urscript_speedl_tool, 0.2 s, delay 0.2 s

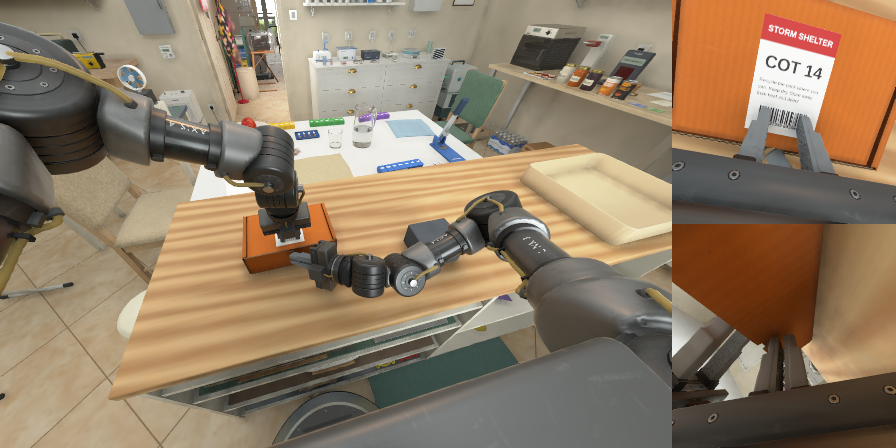R -107 490 346, -85 30 43, 12 90 -41, 4. L -125 459 397, -7 96 27, 96 0 27, 30. Base. Head -14 46. Camera 545, 0 72 69, 100 0 0

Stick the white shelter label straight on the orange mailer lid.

speedl(in_tool([0.000, 0.000, 0.000, 0.00, 0.00, 0.00]), a=5) # right
rq_move(238) # right
speedl(in_tool([0.000, 0.000, 0.000, 0.00, 0.00, 0.00]), a=5) # left
rq_move(186) # left
set_base([0.000, 0.000, 0.00])
set_head([0.00, 0.00])
